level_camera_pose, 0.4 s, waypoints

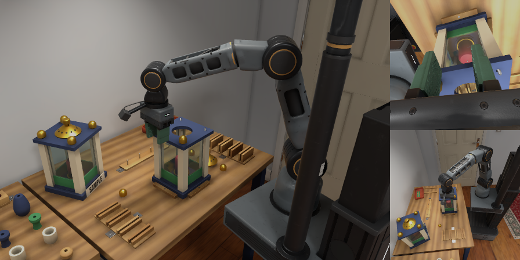R -102 503 886, 0 100 0, -70 0 72, 42. Base. Camera 1516, 1 48 88, 100 -2 0
R474626472500600500430500572042 B500500500

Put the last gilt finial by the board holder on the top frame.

R453648469499600499401499511042
